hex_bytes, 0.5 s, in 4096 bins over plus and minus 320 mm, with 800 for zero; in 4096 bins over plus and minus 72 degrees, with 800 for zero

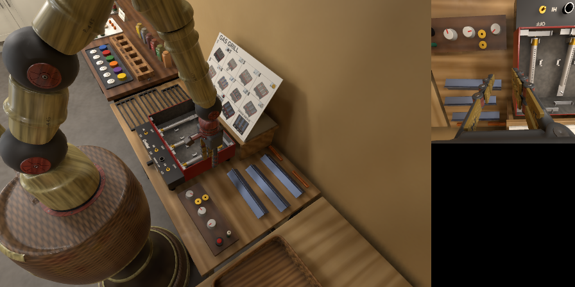R -20 777 543, 1 100 1, -55 -1 83, 40. Base. Camera 946, 0 78 62, 100 0 0

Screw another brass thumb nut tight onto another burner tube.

98B6949628017FA769B20800800800
